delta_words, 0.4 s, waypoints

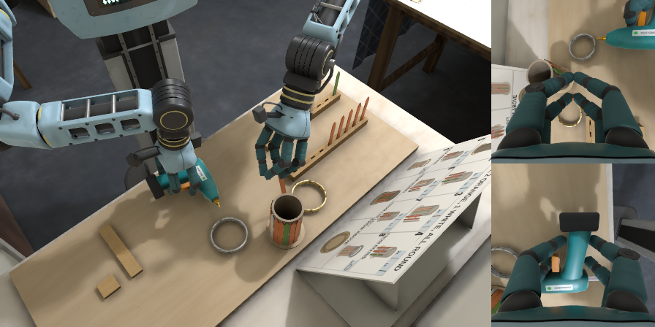R -167 701 448, -14 99 -3, -49 -5 87, 30, tips 19 -17 131, 19 29 131, -19 26 131, -19 -38 131. L 36 640 426, -28 80 -53, -60 29 74, 0, tips 19 7 130, 19 -6 131, -19 -7 131, -19 7 131. Base. Camera 777, -2 82 57, 100 3 0

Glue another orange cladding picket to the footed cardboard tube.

R left 1 up 1 tipaway 0 close 15t500505499i500493499m500493498r500506499 L left 24 down 10 near 32 tipaway 0t500498499i500503499m500505498r500495498 B500500500
